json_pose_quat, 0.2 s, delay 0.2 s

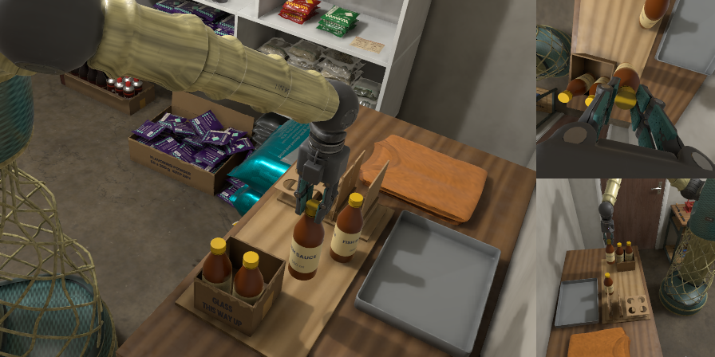R 728 -484 335, 0 0 -100, 69 -72 0, 29. Camera 377 -1167 1051, 26 71 -66, 96 -27 9
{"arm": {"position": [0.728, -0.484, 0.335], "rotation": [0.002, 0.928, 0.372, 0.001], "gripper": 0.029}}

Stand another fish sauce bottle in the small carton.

{"arm": {"position": [0.650, -0.426, 0.367], "rotation": [0.001, 0.928, 0.371, 0.001], "gripper": 0.000}}
